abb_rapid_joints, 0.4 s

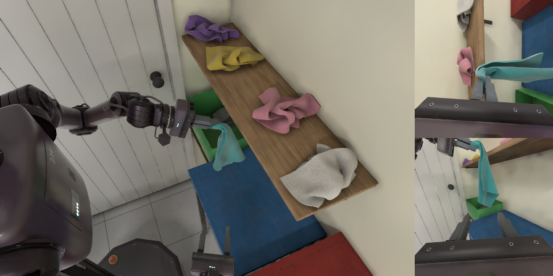R joints -4 67 -42 111 4 32 42, 421 -124 1027, 47 88 -5, 88 -48 0, 56. L joints 8 35 -16 139 -30 -58 -31, 516 102 1213, 89 -30 -34, -33 11 -94, 3. Torso joints 851. Base. Camera 335 -364 1800, 20 58 -79, 93 -38 -5
T_ROB_R: MoveAbsJ [-4.0,67.5,-42.4,111.4,4.1,32.2,41.7], vmax, fine, tool0;
T_ROB_R: g_MoveTo 56.0;
T_ROB_L: MoveAbsJ [8.5,34.9,-15.8,138.8,-30.0,-58.1,-30.7], vmax, fine, tool0;
T_ROB_L: g_MoveTo 3.2;
Set_torso [850.9];
Set_base [0.0,0.0,0.0];

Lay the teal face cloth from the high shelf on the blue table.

T_ROB_R: MoveAbsJ [0.5,66.7,-42.8,109.8,-1.3,34.6,42.0], vmax, fine, tool0;
T_ROB_L: MoveAbsJ [9.4,35.1,-7.4,136.8,-48.6,-45.1,-21.3], vmax, fine, tool0;
T_ROB_L: g_MoveTo 0.4;
